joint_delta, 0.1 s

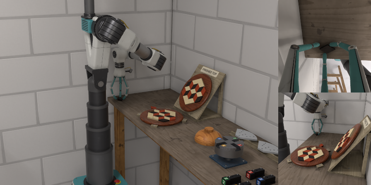R joints 57 -15 -94 80 -123 90 33, 247 277 816, 0 0 -100, -45 -89 0, 43, tips 0 -28 200, 24 14 200, -24 14 199. Torso joints 439. Base. Camera -618 -1912 1596, 40 87 -30, 91 -42 0

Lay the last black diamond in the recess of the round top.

R500500500500500500500494t500505500i496497500m504497500 B500500500
